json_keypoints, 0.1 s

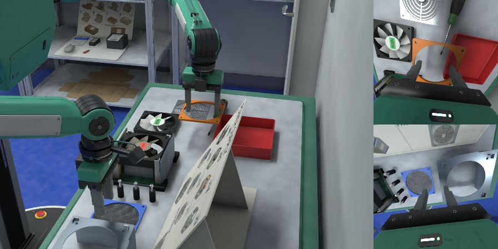R 509 -415 128, 1 0 -100, 1 -100 0, 42. L 630 62 111, 0 0 -100, 100 0 0, 73. Base. Camera 859 -1146 795, -19 84 -52, 98 22 0
{"right": {"points": [507.9, -415.1, 248.3, 508.8, -384.4, 128.2, 509.4, -446.4, 128.4]}, "left": {"points": [630.4, 62.1, 231.1, 676.2, 62.2, 110.9, 583.7, 61.8, 111.3]}, "base": [0.0, 0.0, 0.000]}

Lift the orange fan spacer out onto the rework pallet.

{"right": {"points": [506.5, -361.6, 251.2, 507.4, -333.7, 131.1, 507.9, -389.6, 131.2]}, "left": {"points": [658.6, 105.8, 229.2, 706.7, 106.2, 109.2, 610.3, 105.7, 109.2]}, "base": [0.0, 0.1, 0.000]}
